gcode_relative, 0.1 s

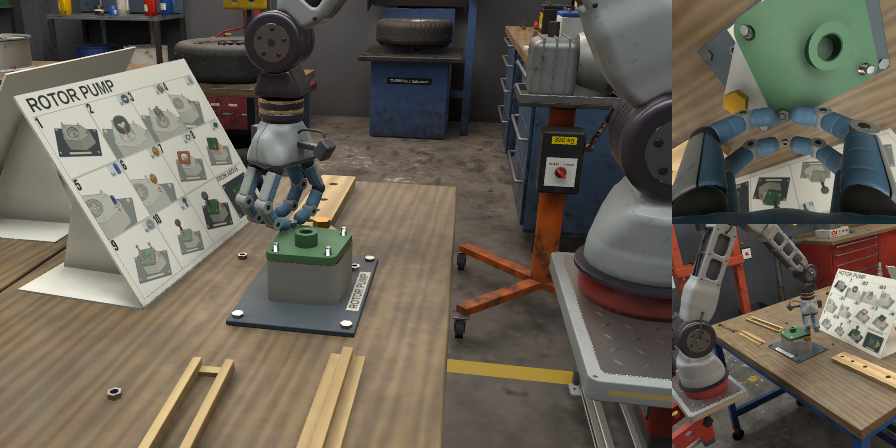R 785 -20 75, 1 0 -100, 49 87 0, 14, tips 18 -15 131, 18 15 130, -18 14 130, -18 -14 130. Base. Camera 554 849 405, 16 -92 -34, -98 -18 1

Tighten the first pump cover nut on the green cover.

G91 G1 X0.0 Y4.4 Z0.5 A-0.3 B0.0 C12.7 S13.7
